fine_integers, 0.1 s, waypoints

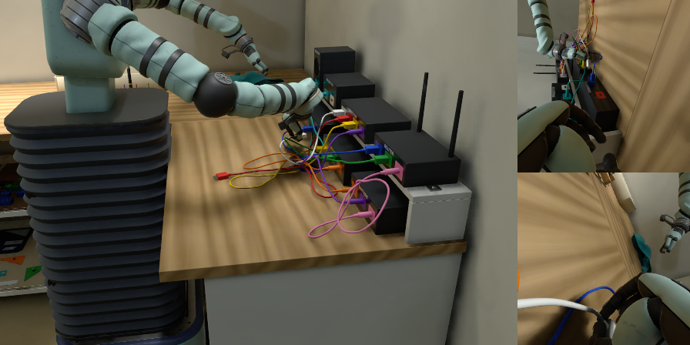R 529 -62 30, 25 18 -95, -28 95 10, 0, tips 15 30 90, 16 44 91, 6 38 53. L 509 347 118, 61 5 -79, -9 100 0, 8, tips 14 -25 90, 15 -54 92, 6 -37 62. Base. Camera 258 -1318 531, 12 90 -43, 99 -14 -2
52896,-6250,3007,-3898,28341,2056,0,1452,3034,8974,1589,4376,9136,561,3783,5319,50861,34711,11794,-1138,24799,365,760,1435,-2525,9036,1462,-5411,9169,552,-3679,6214,0,0,0

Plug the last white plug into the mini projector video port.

53023,-5726,6247,-4034,28286,2071,0,1562,3610,8722,1701,3755,8779,561,3805,5299,50877,34698,11801,-1118,24815,382,744,1428,-2544,9035,1470,-5526,9167,551,-3679,6153,9,61,1
